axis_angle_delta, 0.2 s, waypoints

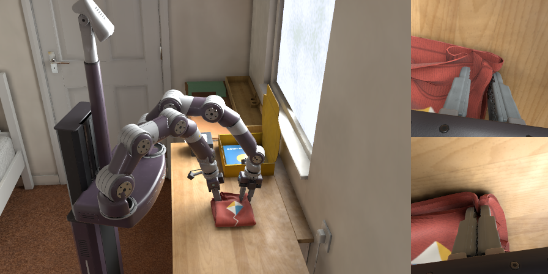R 357 167 29, 21 7 -97, -26 96 1, 6. L 475 203 17, -16 -5 -99, 94 29 -17, 27. Base. Camera 585 -1274 1209, -16 84 -51, 98 19 0

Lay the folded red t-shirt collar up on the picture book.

right position: 0.0 0.0 0.0; rotation: -0.87 0.21 -0.44 0.9; gripper: 0.6
left position: -0.5 -0.1 -0.3; rotation: 0.92 0.38 -0.13 0.3; gripper: 1.9
base: 0.0 0.1 0.0
